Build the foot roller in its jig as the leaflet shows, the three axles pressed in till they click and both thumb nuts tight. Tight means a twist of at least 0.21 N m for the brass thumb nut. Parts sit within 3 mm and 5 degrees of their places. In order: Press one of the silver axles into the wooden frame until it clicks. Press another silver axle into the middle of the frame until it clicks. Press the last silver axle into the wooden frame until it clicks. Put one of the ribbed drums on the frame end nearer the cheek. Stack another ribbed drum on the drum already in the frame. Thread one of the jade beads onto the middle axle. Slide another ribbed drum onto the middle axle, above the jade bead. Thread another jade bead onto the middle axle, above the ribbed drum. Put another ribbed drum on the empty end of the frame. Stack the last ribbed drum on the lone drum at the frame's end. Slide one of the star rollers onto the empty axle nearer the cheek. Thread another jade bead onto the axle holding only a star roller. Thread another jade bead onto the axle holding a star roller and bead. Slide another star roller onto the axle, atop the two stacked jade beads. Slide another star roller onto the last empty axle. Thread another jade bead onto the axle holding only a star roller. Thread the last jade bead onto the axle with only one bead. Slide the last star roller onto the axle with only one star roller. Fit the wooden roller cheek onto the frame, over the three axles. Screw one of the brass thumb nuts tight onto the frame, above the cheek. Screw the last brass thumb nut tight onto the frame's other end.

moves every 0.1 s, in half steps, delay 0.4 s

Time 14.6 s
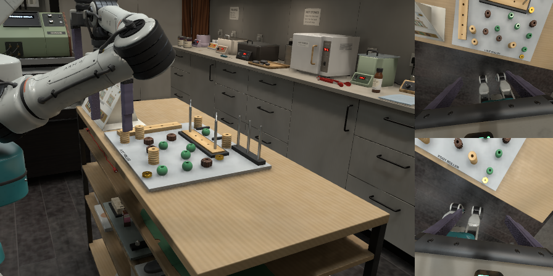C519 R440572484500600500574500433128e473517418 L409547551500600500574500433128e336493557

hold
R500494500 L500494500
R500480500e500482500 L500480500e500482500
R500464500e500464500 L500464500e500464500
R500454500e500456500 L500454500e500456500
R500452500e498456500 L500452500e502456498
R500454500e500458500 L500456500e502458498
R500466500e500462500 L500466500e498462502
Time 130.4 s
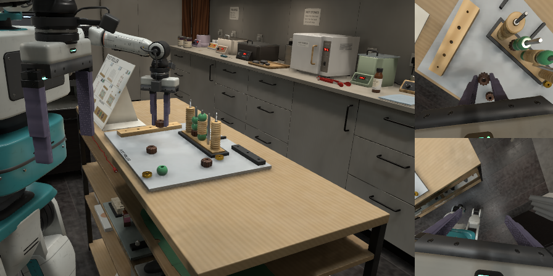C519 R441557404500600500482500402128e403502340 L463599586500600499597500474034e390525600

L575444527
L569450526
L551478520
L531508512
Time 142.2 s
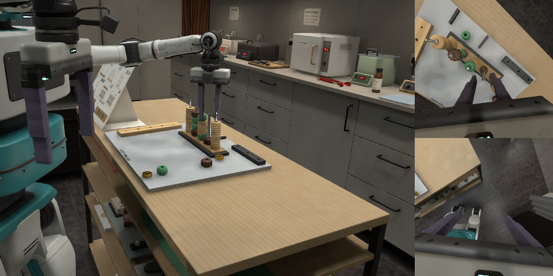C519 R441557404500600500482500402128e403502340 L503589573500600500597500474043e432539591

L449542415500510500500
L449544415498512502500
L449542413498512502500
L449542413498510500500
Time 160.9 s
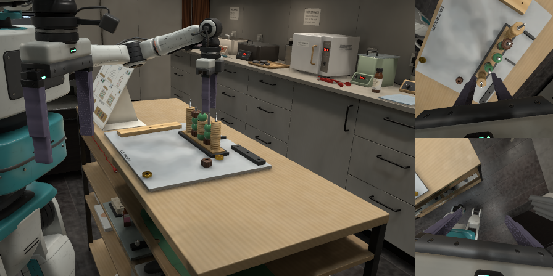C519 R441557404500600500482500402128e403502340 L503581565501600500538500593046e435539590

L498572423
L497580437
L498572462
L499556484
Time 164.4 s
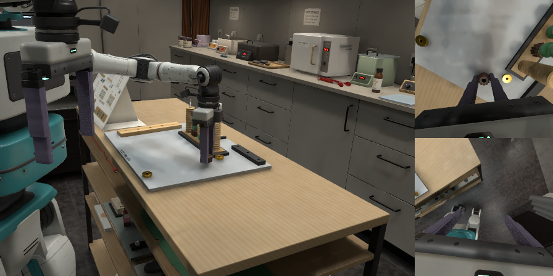C519 R441557404500600500482500402128e403502340 L502612533500600500538500593034e444550581

L503418561500494500500
L504436577500494500500
L503458591500494500500
L503480600502494500500
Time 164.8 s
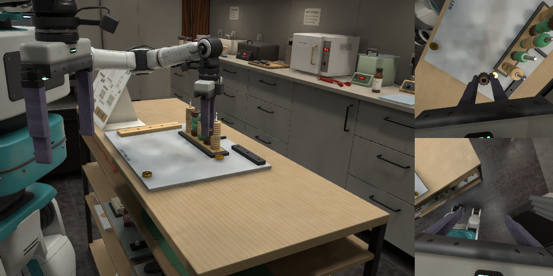C519 R441557404500600500482500402128e403502340 L502589542500600500534500594034e443542584

L504500597502494500500
L504518569502494500500
L502532538502496500500
L501524514
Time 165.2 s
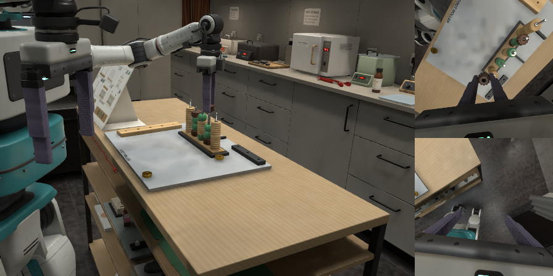C519 R441557404500600500482500402128e403502340 L503577560500600499530501596034e438538588

L501510504
hold
hold
hold
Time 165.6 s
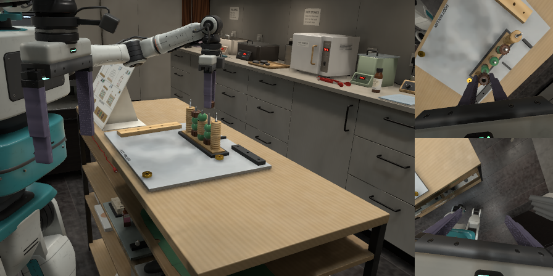C519 R441557404500600500482500402128e403502340 L503581573500600500526500596034e434538590

L500514498
L500530498
L500536500
L500534500
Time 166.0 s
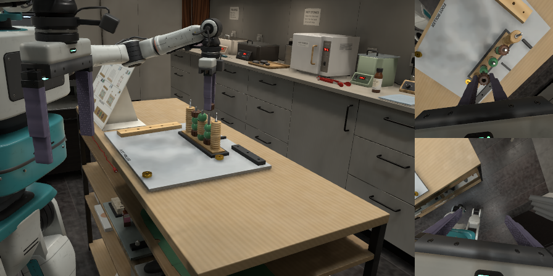C519 R441557404500600500482500402128e403502340 L503582573500600500526500597034e434539590

L500534500
L500532500
L500524500
L500516500500498500510
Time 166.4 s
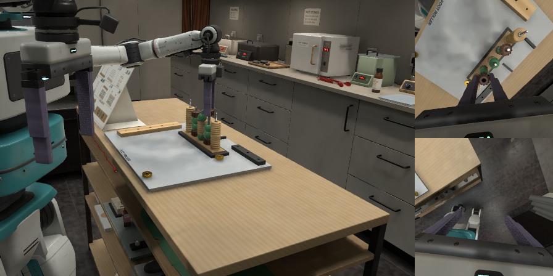C519 R441557404500600500482500402128e403502340 L503589573500600500526500596034e432540591

L500508500500498500509
L500504500
hold
hold
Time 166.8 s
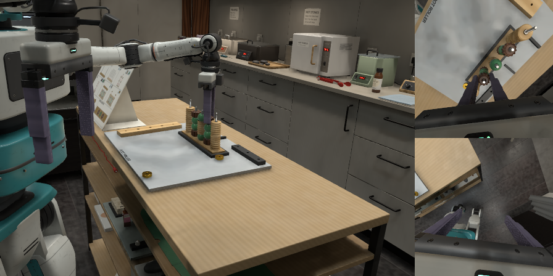C519 R441557404500600500482500402128e403502340 L503594573500600500526500597034e432541592

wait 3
L500472500
L500444502
L495418505
L486408511500498500521
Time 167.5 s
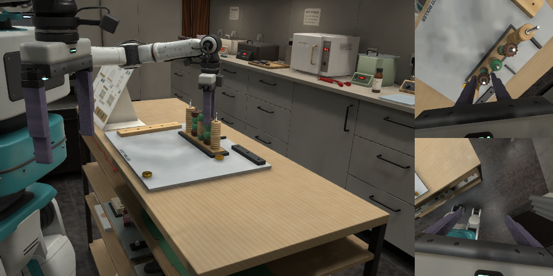C519 R441557404500600500482500402128e403502340 L503595573500600500525500597043e431541592

L461432531500486500500
L437466550500472502500
L421490564500466502500
L418498568500464500500
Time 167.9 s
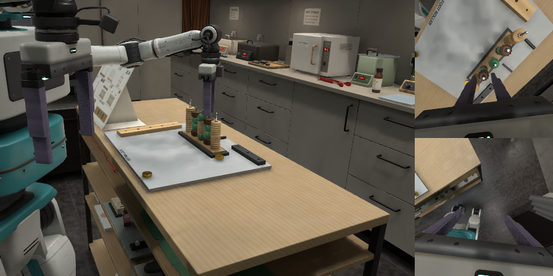C519 R441557404500600500482500402128e403502340 L502581574500600500525500597043e433538591

L416500569500464500500
L416500569498466500500
L416500569498466500500e406478512
L416500569500466502500e411488504
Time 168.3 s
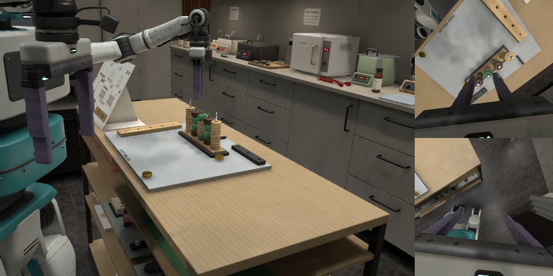C519 R441557404500600500482500402128e403502340 L491574583500600500508500600062e422535596

L416500567500466502500e416478497
L416502567500466502500e414458490
L418504566500464500500e421454484
L425512563500466500500
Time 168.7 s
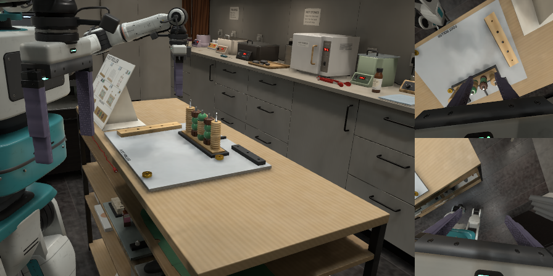C519 R441557404500600500482500402128e403502340 L472574598501600500482500598064e400529600

L446546546500478500500
L470580525500490500500
L488598509
L496600503
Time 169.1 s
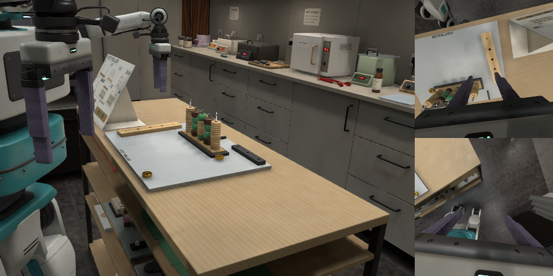C519 R441557404500600500482500402128e403502340 L451575615500600500453500588064e378521597

L500584500e507514505
L500560500
L500532500
L500510500
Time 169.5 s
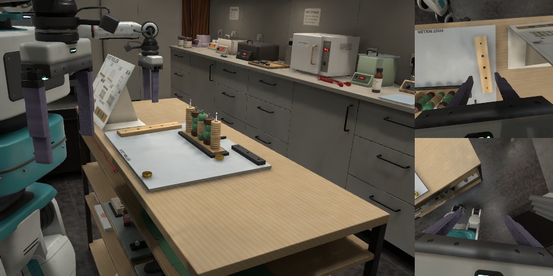C519 R441557404500600500482500402128e403502340 L446593620500600499447501585064e374522597

hold
L502500500
hold
hold
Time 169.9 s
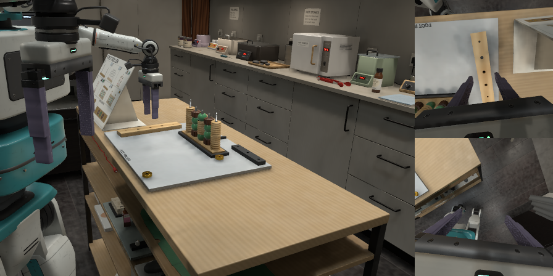C519 R441557404500600500482500402128e403502340 L446604620500600500447500585064e375523597

hold
L496504499
L491510498
L494528499
L498544500
L500552500
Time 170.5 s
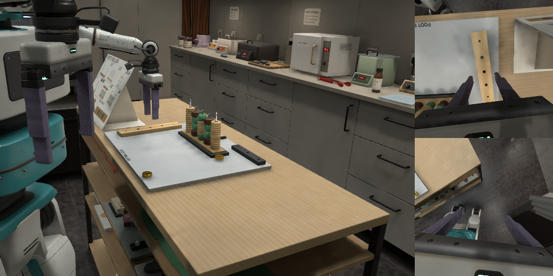C519 R441557404500600500482500402128e403502340 L446605619500600500447500585064e375523597

L500550500
L500534500
L500518500
L500508500
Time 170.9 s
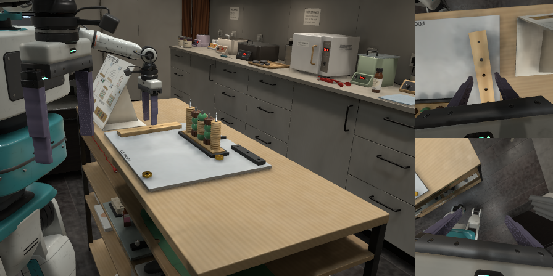C519 R441557404500600500482500402128e403502340 L445613619500600500447500585064e376524597

hold
hold
L500500500500500502460
L500500500500500502460e498508500
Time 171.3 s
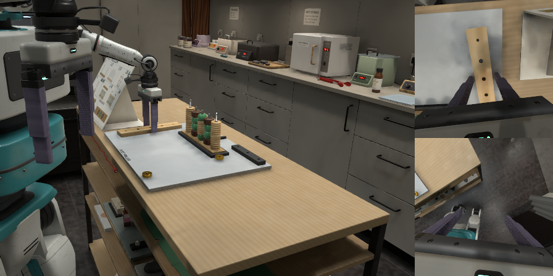C519 R441557404500600500482500402128e403502340 L445618619500600500447500585064e377524598

L500500500500500500460e498508500
L500500500
hold
hold
L500500500500500500460
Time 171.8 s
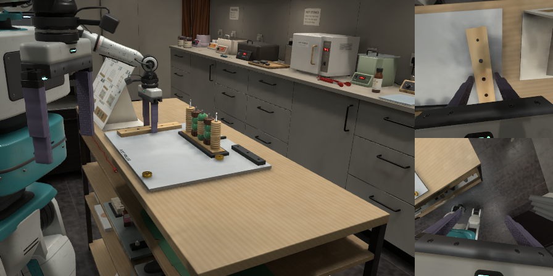C519 R441557404500600500482500402128e403502340 L445618619500600500447500585064e377525598

L500500500500500500490
L500500500500500500490
L500500500500500500490
hold
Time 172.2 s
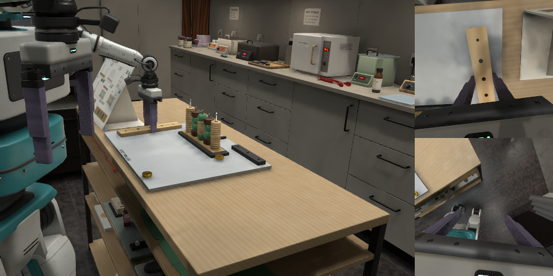C519 R441557404500600500482500402128e403502340 L445618619500600500447500585050e377525598

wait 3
L504476497
L509450492500498500500
L515442485500484500500
L522448479500470500500
L529456473500464500500
L535458470500464500500
L536458468500464500500e522506506
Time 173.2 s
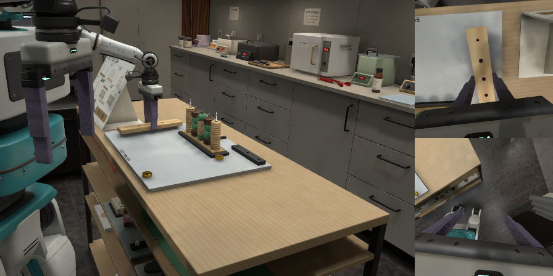C519 R441557404500600500482500402128e403502340 L446611618500600500445500583050e376524597

L534460468498464500500e522508506
L534460468498464500500e524506505
L534460468500462500500e526504505
L536460468500462500500e532508506
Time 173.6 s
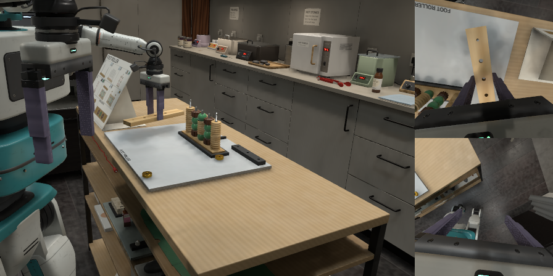C519 R441557404500600500482500402128e403502340 L453602612500600500425500566050e380523598

L535460470500464500500
L535460470500464500500
L534462468500462500500
L536466466500462500500
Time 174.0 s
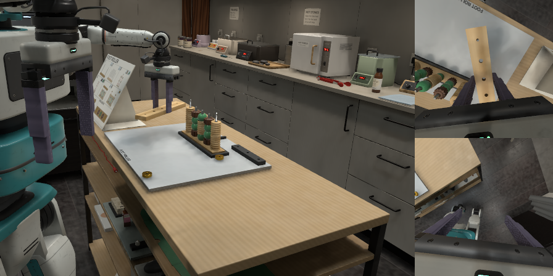C519 R441557404500600500482500402128e403502340 L459594606500600500411500545050e384524599

L538470465500464500500
L540474465500464500500
L542478465500464500500
L541484463500464500500
